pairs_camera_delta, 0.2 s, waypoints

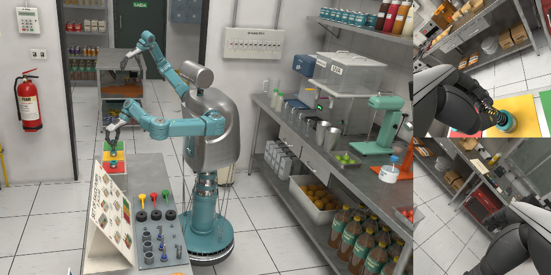R -471 -433 2149, -7 90 42, -94 8 -34, 96, tips 15 -12 123, 21 106 124, 4 106 125. L -510 22 1852, -11 89 44, 72 -23 65, 12, tips 16 -32 125, 25 -59 126, 6 -60 125. Base. Camera 1039, 8 -90 -42

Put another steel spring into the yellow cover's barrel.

R: position x=+0 y=+0 z=+0 | L: position x=+0 y=+7 z=+3 rotation rx=+0.5 ry=-0.2 rz=+0.5 grip=-12 thumb thumb_x=+2 thumb_y=-13 thumb_z=-4 index index_x=-2 index_y=+8 index_z=-3 middle middle_x=-1 middle_y=+4 middle_z=-2 | base forward=+0 left=+0 turn_left=+0.0
